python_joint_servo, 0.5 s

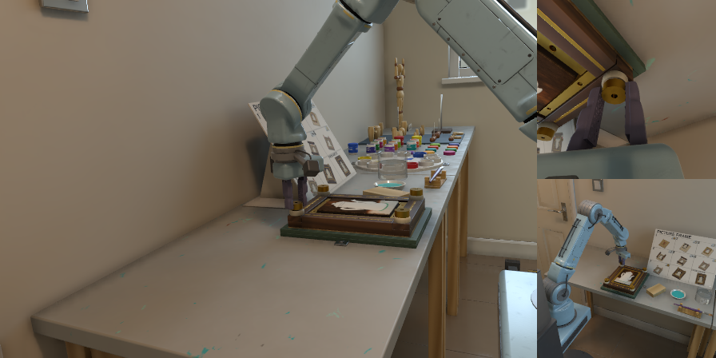R joints 16 34 5 101 -18 52 4, 562 -117 68, 1 0 -100, 46 89 0, 25. Torso joints 397. Base. Camera 203 691 304, 44 -87 -20, -90 -43 -7
arm.servo_j([0.286, 0.593, 0.082, 1.769, -0.306, 0.900, 0.073])
arm.gripper.move(0.025)
torso.move(0.397)
base.move(0.000, 0.000, 0.000)

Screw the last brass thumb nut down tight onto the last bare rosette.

arm.servo_j([0.079, 0.627, -0.245, 1.738, -0.037, 0.924, 0.999])
arm.gripper.move(0.000)
